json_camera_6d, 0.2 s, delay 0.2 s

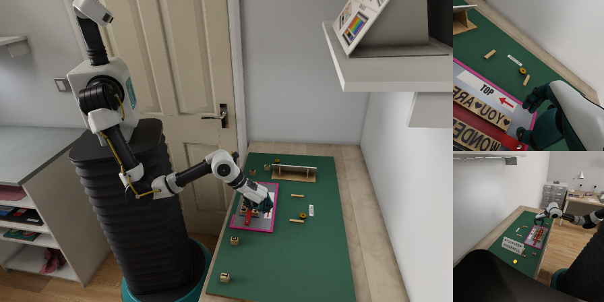R 113 206 1006, 10 82 56, 97 4 -23, 32, tips 15 23 124, 24 70 125, 7 70 125, -10 40 66, -21 39 60. Base. Camera 789, -9 -85 -52
{"arm": {"position": [0.113, 0.206, 1.006], "rotation": [0.218, -0.565, 0.796, 0.971, 0.045, -0.234], "gripper": 0.032, "thumb": [0.015, 0.023, 0.124], "index": [0.024, 0.070, 0.125], "middle": [0.007, 0.070, 0.125], "ring": [-0.010, 0.040, 0.066], "little": [-0.021, 0.039, 0.060]}, "base": [0.000, 0.000, 0.000]}

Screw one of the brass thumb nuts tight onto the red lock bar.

{"arm": {"position": [0.123, 0.201, 1.003], "rotation": [0.218, -0.564, 0.796, 0.971, 0.044, -0.235], "gripper": 0.032, "thumb": [0.015, 0.023, 0.124], "index": [0.024, 0.070, 0.125], "middle": [0.007, 0.070, 0.125], "ring": [-0.010, 0.040, 0.065], "little": [-0.021, 0.039, 0.060]}, "base": [0.000, 0.000, 0.000]}
